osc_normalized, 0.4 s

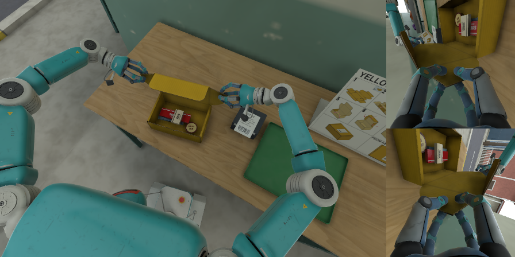R 589 -170 999, 9 88 -46, 64 30 71, 20, tips 0 -15 124, 19 0 123, 0 18 123, -18 0 123. L 599 176 996, 2 -88 -47, -62 36 -70, 20, tips 0 17 123, 18 0 123, 0 -17 124, -17 0 124. Base. Camera 178 -185 1632, 36 14 -92, 27 -96 -4

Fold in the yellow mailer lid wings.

[0.000, 0.000, 0.000, 0.000, 0.000, 0.000, 0.93, 0.000, 0.045, 0.001, -0.033, 0.000, 0.001, 0.000, -0.040, 0.001, 0.040, 0.000, 0.001, 0.000, 0.000, 0.000, 0.000, 0.000, 0.000, 0.94, 0.000, -0.039, 0.000, -0.040, 0.000, 0.001, 0.000, 0.045, 0.002, 0.040, 0.000, 0.002, 0.000, 0.000, 0.000]
